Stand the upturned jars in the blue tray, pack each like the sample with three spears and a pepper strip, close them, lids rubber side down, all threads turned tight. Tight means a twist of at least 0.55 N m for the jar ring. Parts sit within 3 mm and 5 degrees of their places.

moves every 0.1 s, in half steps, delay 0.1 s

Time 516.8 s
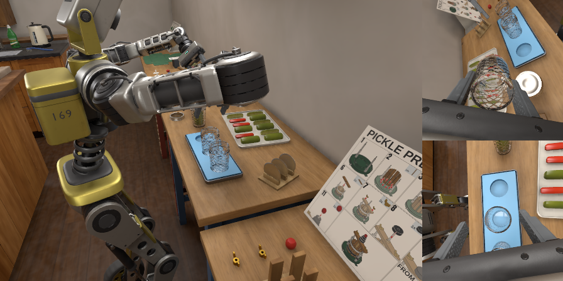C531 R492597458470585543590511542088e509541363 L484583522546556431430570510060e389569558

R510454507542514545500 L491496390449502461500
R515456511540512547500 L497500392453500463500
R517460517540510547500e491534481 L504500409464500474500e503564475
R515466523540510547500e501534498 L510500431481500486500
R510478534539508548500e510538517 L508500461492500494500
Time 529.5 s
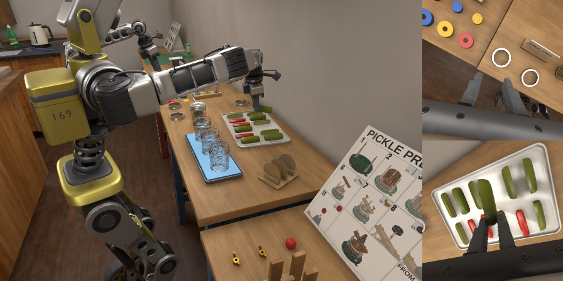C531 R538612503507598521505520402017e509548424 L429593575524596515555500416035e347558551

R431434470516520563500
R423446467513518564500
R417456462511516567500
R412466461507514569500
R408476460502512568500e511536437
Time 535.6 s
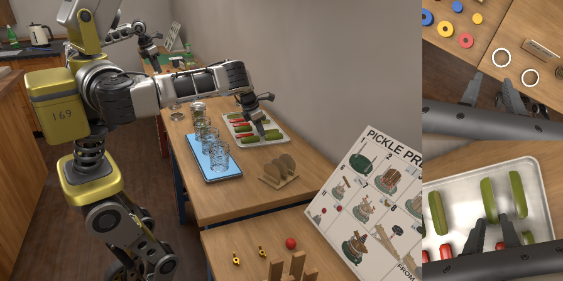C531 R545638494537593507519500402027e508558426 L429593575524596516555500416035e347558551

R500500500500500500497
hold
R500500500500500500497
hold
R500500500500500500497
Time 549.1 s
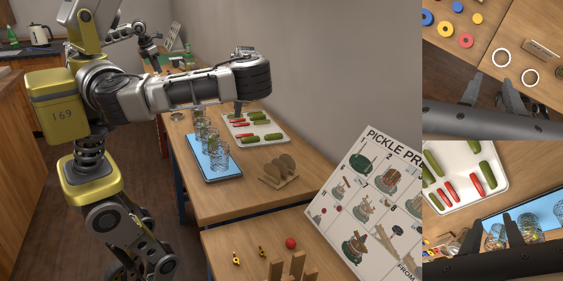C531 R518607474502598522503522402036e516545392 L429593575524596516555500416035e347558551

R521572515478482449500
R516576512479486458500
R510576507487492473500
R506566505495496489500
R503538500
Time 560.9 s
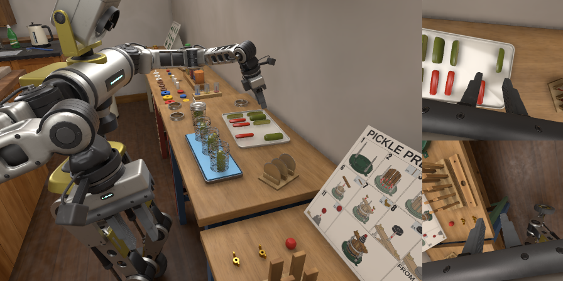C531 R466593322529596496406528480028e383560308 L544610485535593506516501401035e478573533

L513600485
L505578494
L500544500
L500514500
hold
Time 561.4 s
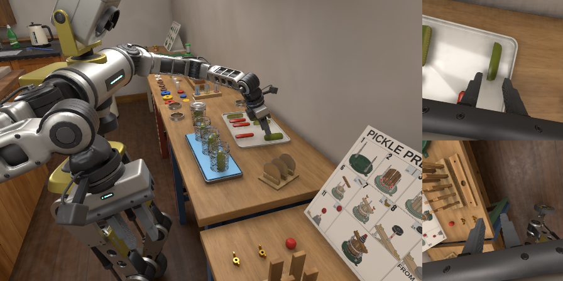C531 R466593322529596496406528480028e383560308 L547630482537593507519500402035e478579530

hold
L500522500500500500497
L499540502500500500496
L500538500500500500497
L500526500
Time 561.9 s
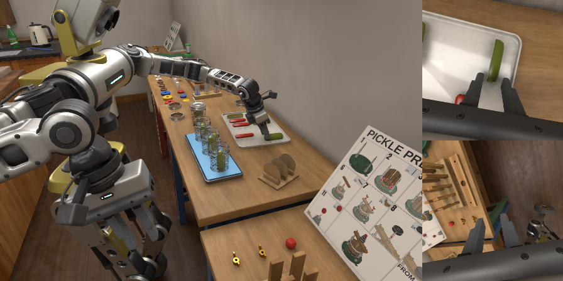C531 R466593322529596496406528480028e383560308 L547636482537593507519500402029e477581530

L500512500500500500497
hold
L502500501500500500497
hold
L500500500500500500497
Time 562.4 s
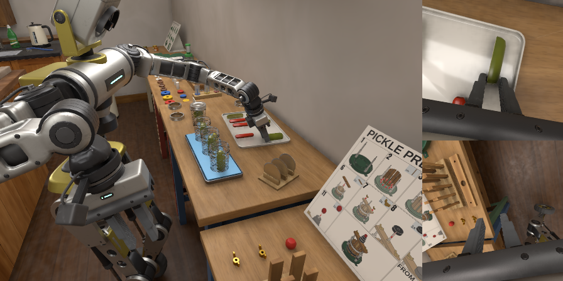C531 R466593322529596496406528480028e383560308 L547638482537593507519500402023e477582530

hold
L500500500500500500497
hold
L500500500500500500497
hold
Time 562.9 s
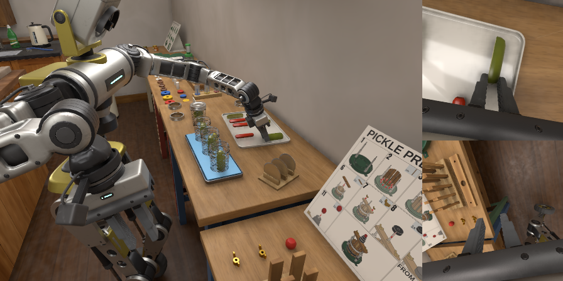C531 R466593322529596496406528480028e383560308 L547638482537593507519500402017e477583530

hold
L500496500
L500476500
L498448499496498502500
L496420495484492508500
L491400491470486518500
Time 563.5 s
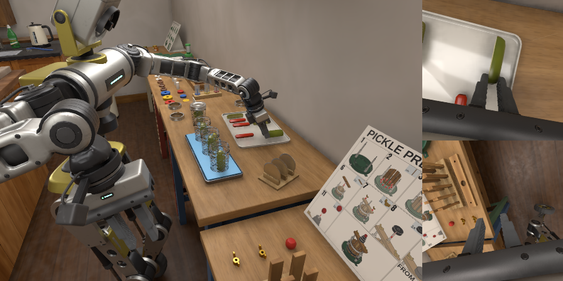C531 R466593322529596496406528480028e383560308 L547633482536593506520499402017e477580530

L485392484456480527500
L476396472448476534500
L467404461446474540500
L456412451448474544500
L449424441453474548500
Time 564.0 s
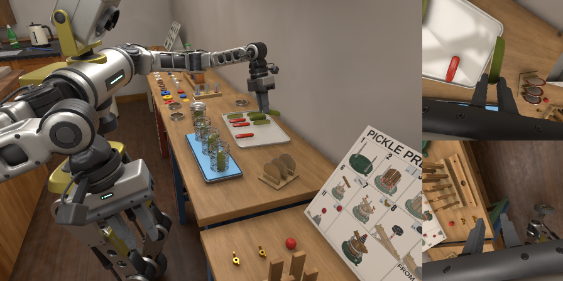C531 R466593322529596496406528480028e383560308 L541605476512595471543469415017e479573532

L442436433457476553500
L434452428459480557500
L430464422461482558500
L427476420464484560500
L427486417467486560500
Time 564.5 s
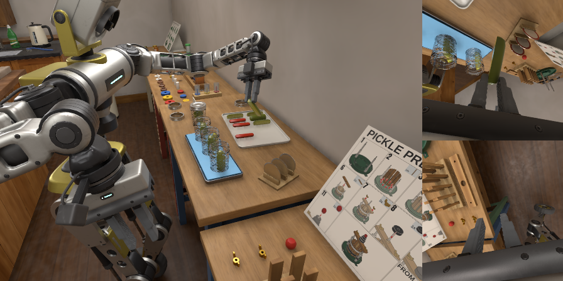C531 R466593322529596496406528480028e383560308 L524588457479573435576470442017e480576528

L427502417471490561500
L429516421476496554500
L442530436485498534500
L458536455492498514500
L478524476498500503500
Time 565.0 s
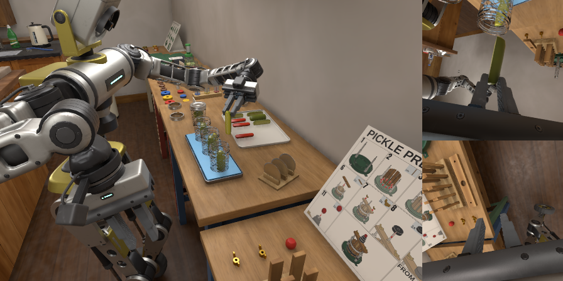C531 R466593322529596496406528480028e383560308 L505590436457538418588500453017e476590525

hold
hold
hold
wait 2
L502500501
hold
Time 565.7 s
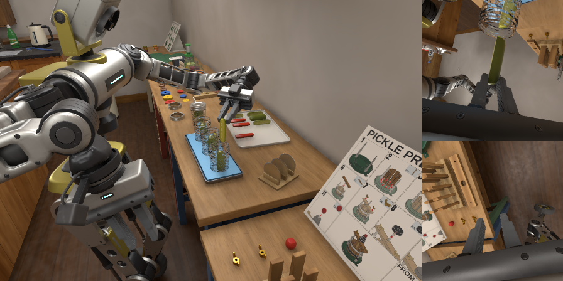C531 R466593322529596496406528480028e383560308 L503593433456537418588501453017e475592524

hold
hold
L500524500
L500550500
L500568500
L500572500
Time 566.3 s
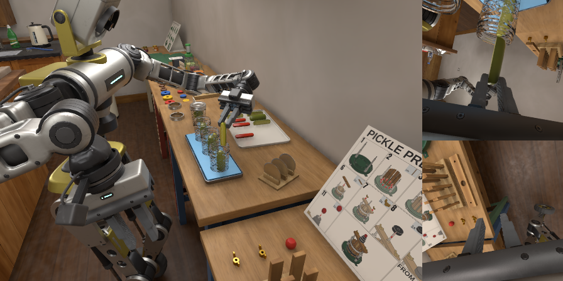C531 R466593322529596496406528480028e383560308 L503599433456537418588501453017e474594524

L500558500
L500536500
L500518500
hold
hold
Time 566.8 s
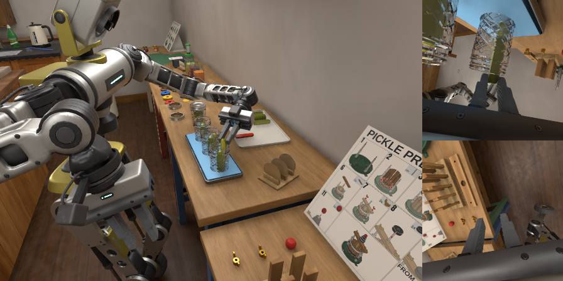C531 R466593322529596496406528480028e383560308 L503612433456537418588501453017e471599523

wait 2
L500498500500500500511
hold
L500500500
hold
L500498503500500500508
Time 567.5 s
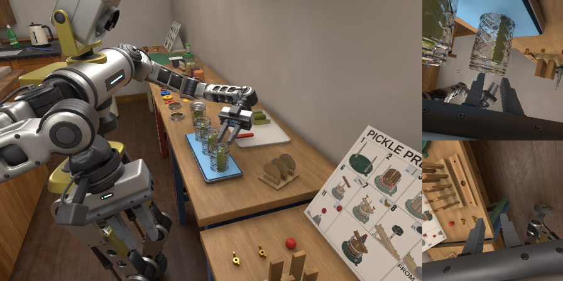C531 R466593322529596496406528480028e383560308 L503612433456537418588500453028e471599523

L503482510501500498500
L511468523504500491500
L525466555512502469500
L539472590521504451500
L545482604528508441500
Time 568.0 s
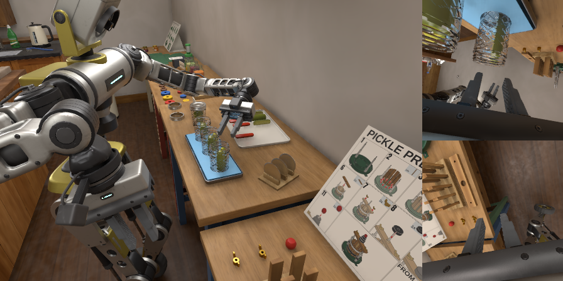C531 R466593322529596496406528480028e383560308 L506606439460545420588493452036e472594528

L546490607533514437500
L547498608537516438500
L547504608539518442500
L547510608541522446500
L549512607545524448500
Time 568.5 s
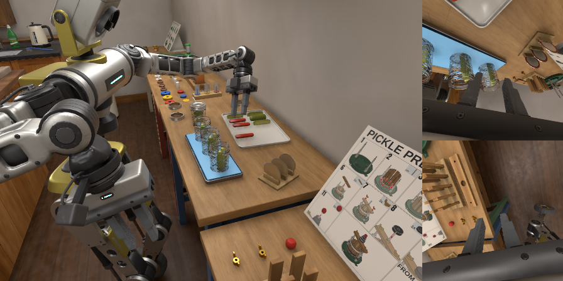C531 R466593322529596496406528480028e383560308 L519604469490582444567464435036e469579541

L547518606548526451500
L547526606550526455500
L547536603554526460500
L545544599553526464500
L539560590544522473500
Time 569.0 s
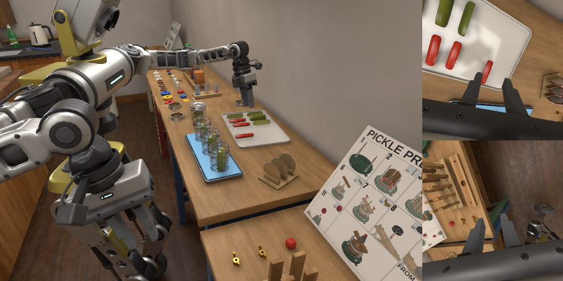C531 R466593322529596496406528480028e383560308 L532610499522596486533479408036e463573548

L534574579534514480500
L525578555518506488500
L513570529505502496500
L505542514
hold
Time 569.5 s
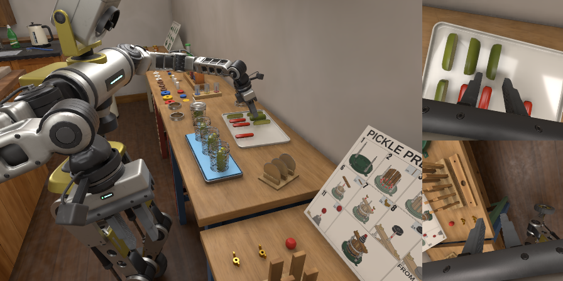C531 R466593322529596496406528480028e383560308 L540629517537593507519500402036e458577550

hold
hold
hold
L501522498500500500497
L501540498500500503496
L501540498500498503497
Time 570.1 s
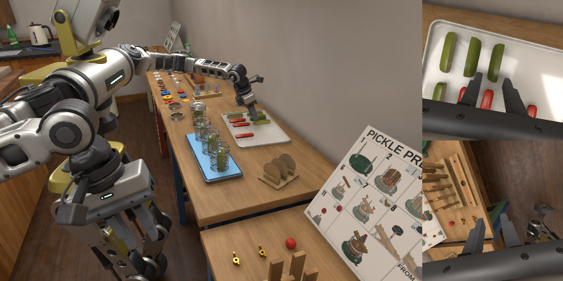C531 R466593322529596496406528480028e383560308 L540632517537593507519500402032e458578550

L501526498
L500512500500500500497
L500502500
L500500500498500499497
hold
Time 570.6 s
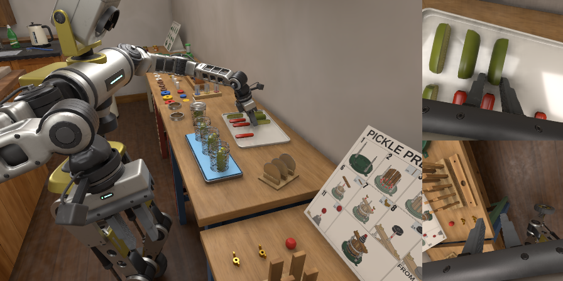C531 R466593322529596496406528480028e383560308 L540638517536593508520500402026e458580549

L500500500500500500497
hold
L500500500500500500497
hold
L500500500500500500497
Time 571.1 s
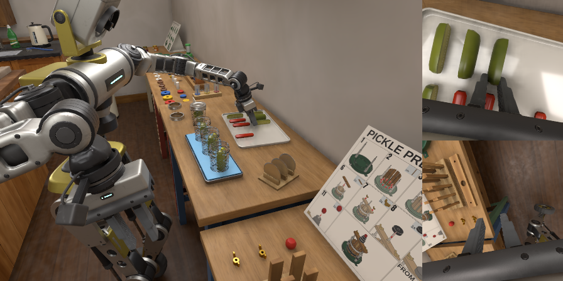C531 R466593322529596496406528480028e383560308 L540638517536593507520500402018e458580549

hold
hold
L500498500
L500478500
L500452497
L496422492489496505500
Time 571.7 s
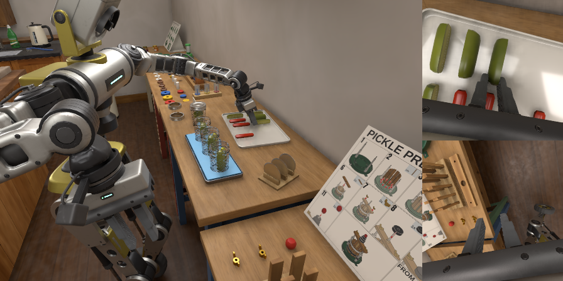C531 R466593322529596496406528480028e383560308 L540636517536593507520500402017e458579549

L492402484479490512500
L486392472466484520500
L477394456454478529500
L469402438451476534500
L460412422450476538500
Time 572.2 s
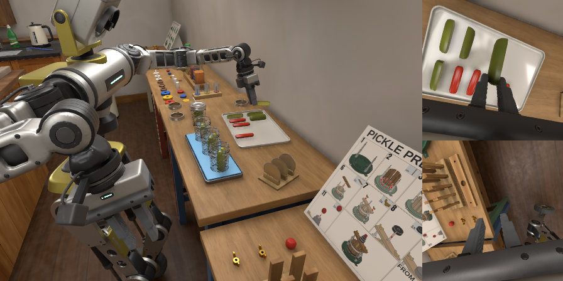C531 R466593322529596496406528480028e383560308 L537610511523596487533480408017e461573549

L453426412452476542500
L448438401456478544500e523496482
L444452393458478548500
L441462391460480552500
L442474389463482555500
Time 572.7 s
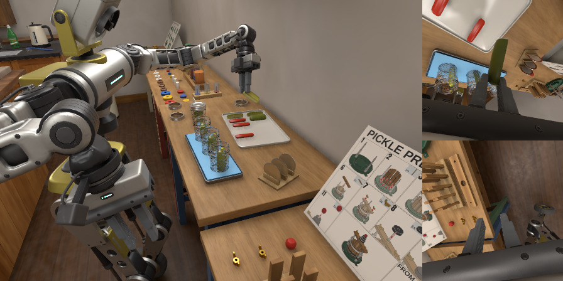C531 R466593322529596496406528480028e383560308 L523591485493585447564464432017e468572544

L443484387465484556500
L440494388469488557500
L441500391472492556500
L444512393476494550500
L448522401481496540500
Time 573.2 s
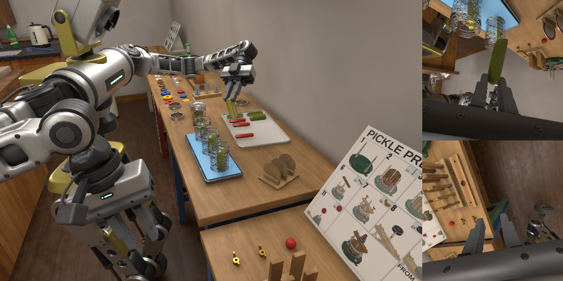C531 R466593322529596496406528480028e383560308 L507586455464552423586487451017e471581537

L459530421488498523500
L471534444
L486522472
hold
hold
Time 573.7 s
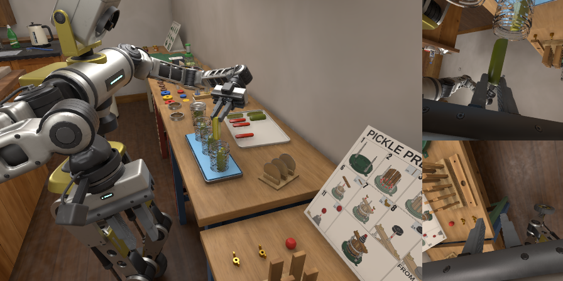C531 R466593322529596496406528480028e383560308 L497593436456537418588499453017e472590531

hold
L500524500
L500548500
L500566500
L500572500
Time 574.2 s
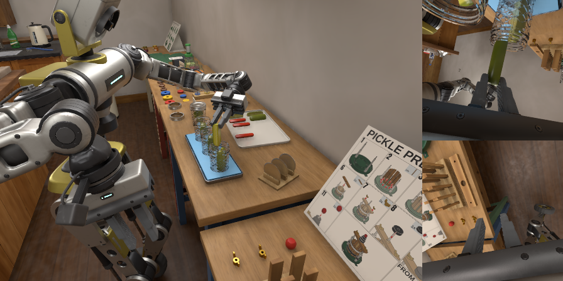C531 R466593322529596496406528480028e383560308 L497600436457537418588499453017e471592531

L500558500
L500536500
L500518500
hold
hold
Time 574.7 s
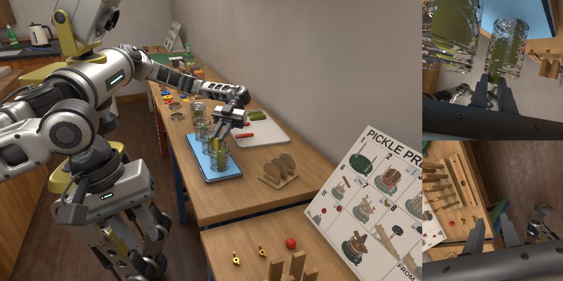C531 R466593322529596496406528480028e383560308 L497612436457537418588499453017e468597530

hold
hold
L500500500500500500511
hold
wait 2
L500496503500500500508
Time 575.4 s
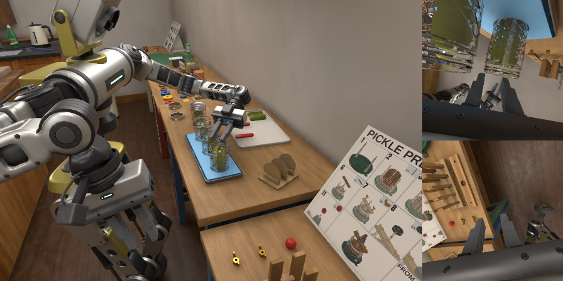C531 R466593322529596496406528480028e383560308 L497612436457537418588499453028e468597530

L503484510501500498500
L509470521504500495500
L520466554509502477500
L532470589517504460500
L539480610524506450500
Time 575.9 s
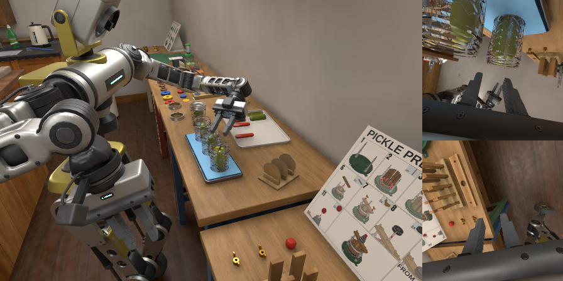C531 R466593322529596496406528480028e383560308 L500606445461546420587491452036e467589537

L541490614527508446500
L543496615531512443500
L543500618534516446500
L545504619538518448500
L545508619539520449500
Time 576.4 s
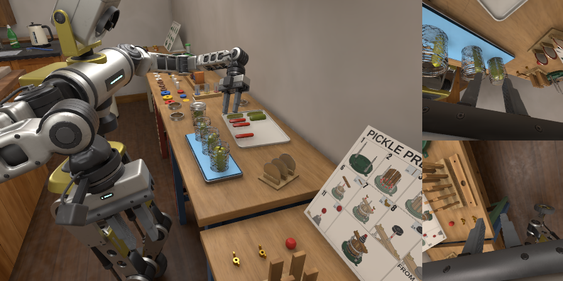C531 R466593322529596496406528480028e383560308 L511603474484577439572466439036e462578547

L544512620542522452500
L544516620544522456500
L544522620548524458500
L545528619549526459500
L543538615552524466500
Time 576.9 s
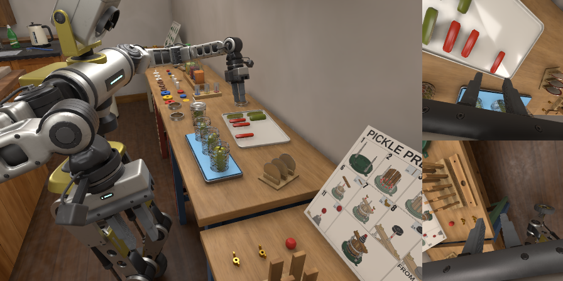C531 R466593322529596496406528480028e383560308 L523607507515596475540471413036e453570555

L541548611550522472500
L537562599535516479500
L530572581519508487500
L522574555508504496500
L512566531
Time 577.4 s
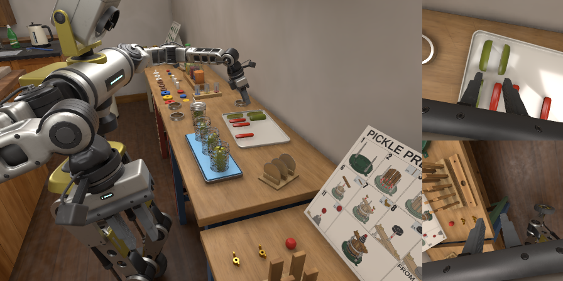C531 R466593322529596496406528480028e383560308 L534621536536593507520499402036e446569558

L505540511
L500514503
hold
hold
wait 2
L498500499
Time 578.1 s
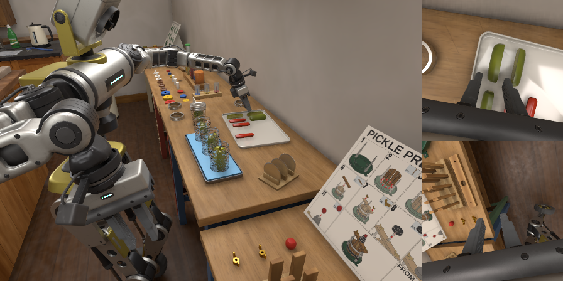C531 R466593322529596496406528480028e383560308 L536630540536593507519500402036e447572557

L500498497
hold
L500500500
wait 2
L500522500501498498497
L500542500501498498496
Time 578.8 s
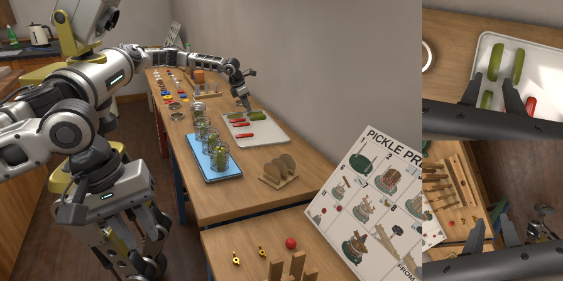C531 R466593322529596496406528480028e383560308 L536630540536593507519500402036e447572557

L500540500500500500497
L500524500
L500512500500500500497
hold
L500500500500500500497
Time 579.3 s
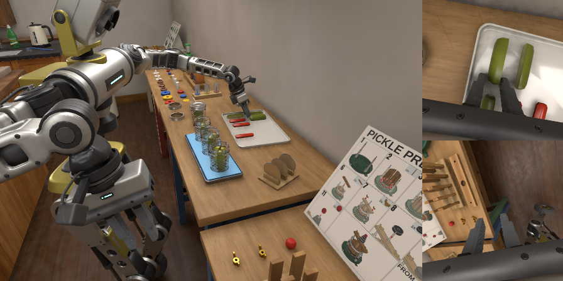C531 R466593322529596496406528480028e383560308 L536638540537593508520500402027e447574557

hold
L500500500500500500497
hold
L500500500500500500497
hold
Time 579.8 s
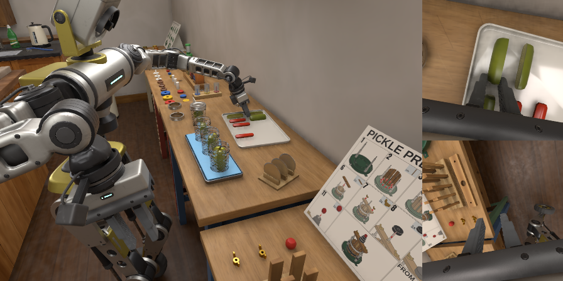C531 R466593322529596496406528480028e383560308 L536638540537593507520500402018e447574557

L500500500500500500497
hold
hold
L500498500
L500480500
L500454497
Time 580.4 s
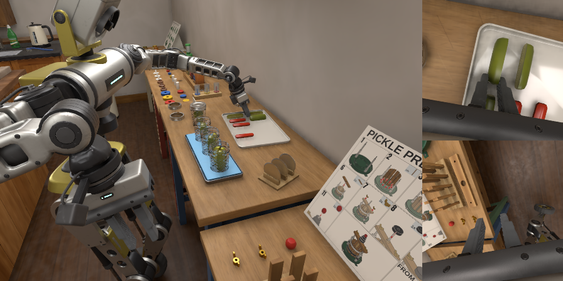C531 R466593322529596496406528480028e383560308 L535638540537593508520500402017e447574557

L496424492489496505500
L492404484477490511500
L482398470465484521500
L472402453454478529500
L464410434451476534500
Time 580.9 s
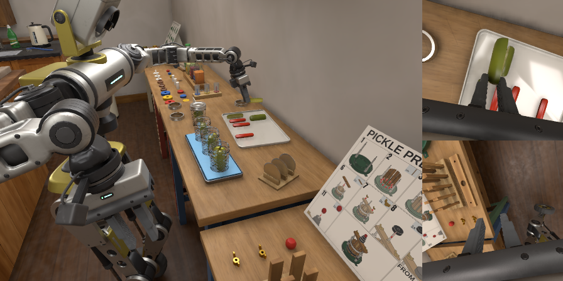C531 R466593322529596496406528480028e383560308 L533617536529596495527487405017e448569557

L456422421450476538500
L448436411452476542500
L446448404454478546500
L444460400458480548500
L441470398460480552500
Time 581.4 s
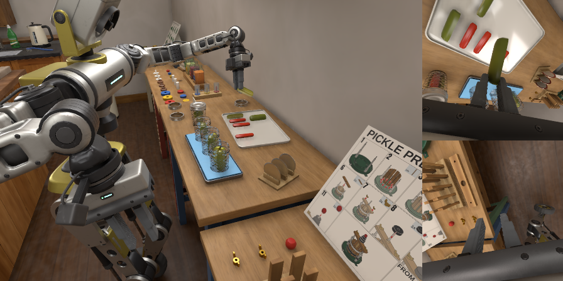C531 R466593322529596496406528480028e383560308 L521597515499589455557463426017e454569555

L439478397463482555500
L439484394465484556500
L440490392468488558500
L440496392469490559500
L440502395474492553500e504526491
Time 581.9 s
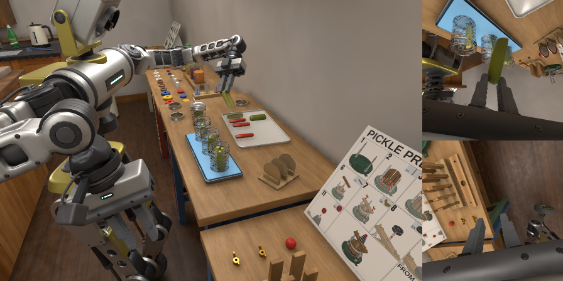C531 R466593322529596496406528480028e383560308 L504590486470560426583479448017e455574553

L441508401481496543500
L452514416488498526500
L466518438
L482514467
hold
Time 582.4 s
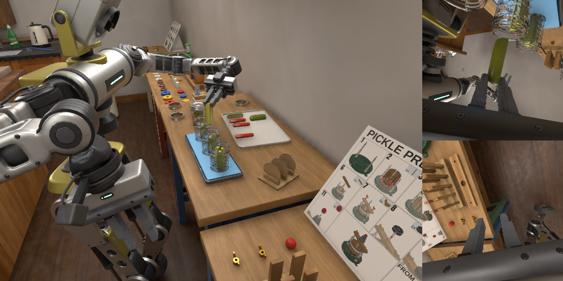C531 R466593322529596496406528480028e383561308 L490592462457537418588499453017e456581550

hold
L500500500
L500504500
L502524501
L502548501502500501500
L500566500
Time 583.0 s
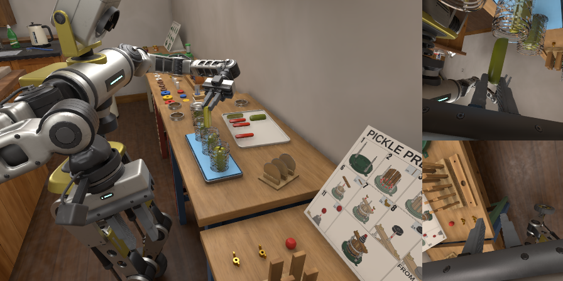C531 R466593322529596496406528480028e383561308 L489595461457537418588499453017e456582550

L500572500
L500558500
L500538500
L500518500
hold
